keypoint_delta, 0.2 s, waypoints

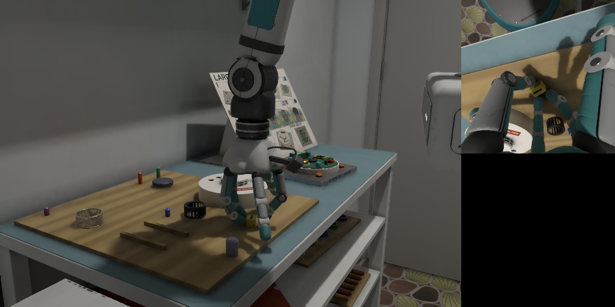R 40 297 740, 0 100 0, -98 0 17, 30, tips 0 -23 146, 113 -37 129, 13 19 146, -13 19 146, -112 -36 130. Base. Camera 326, 0 23 97, 100 0 0

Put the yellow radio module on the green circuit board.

R500501500495499501504499500i500500500m500500500r500499500l498500499 B500500500
